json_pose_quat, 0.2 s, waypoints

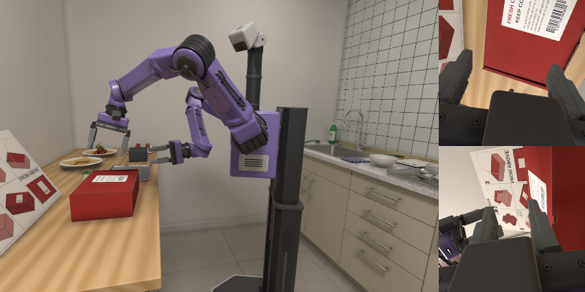R 452 78 162, 94 32 -14, -13 -5 -99, 40. L 563 220 213, 25 9 -96, -91 -32 -26, 94. Base. Camera 116 980 379, 7 -98 -18, -100 -7 3
{"right": {"position": [0.452, 0.078, 0.162], "rotation": [0.533, -0.614, 0.439, -0.382], "gripper": 0.040}, "left": {"position": [0.563, 0.220, 0.213], "rotation": [0.108, -0.809, 0.573, -0.077], "gripper": 0.094}, "base": [0.000, 0.000, 0.000]}

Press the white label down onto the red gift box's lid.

{"done": true}
